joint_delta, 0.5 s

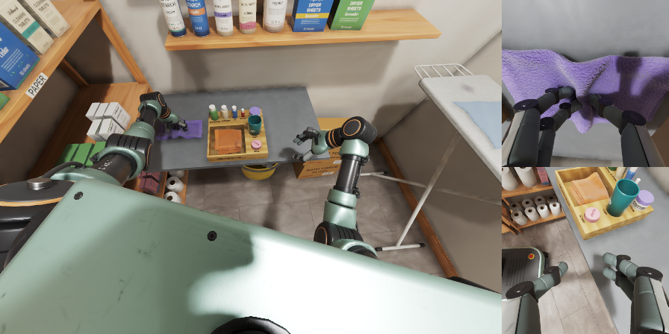R joints 18 -7 98 29 -103 10, 526 -63 160, 14 58 -80, 99 -3 15, 51, tips 0 -35 145, 12 33 147, -12 34 146. L joints 38 31 36 29 -65 -98, 594 549 23, 25 3 -97, -31 95 -5, 17, tips 0 15 146, 12 -26 146, -12 -11 149. Torso joints 706. Base. Camera 114 17 728, 44 12 -89, 26 -97 0

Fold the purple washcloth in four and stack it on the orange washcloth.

R500499500499500500501t500500500i500500500m500500500 L501500497500499499483t500477488i500517496m500521490 B500500500
